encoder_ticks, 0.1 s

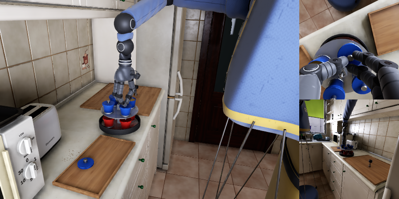R joints 99 29 -114 118 -69 -3 104, 627 -80 1060, 0 1 -100, 28 96 1, 2, tips 0 -13 175, 15 16 178, -15 6 174. Torso joints 903. Base. Camera 156 759 1462, 35 -86 -38, -92 -39 4
3171,2377,756,3395,1262,2018,3230,2,0,-13,175,15,16,178,-15,6,174,903,0,0,2048

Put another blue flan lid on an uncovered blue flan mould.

3161,2375,752,3388,1265,2010,3226,0,0,-4,171,15,2,173,-15,6,175,903,0,0,2048
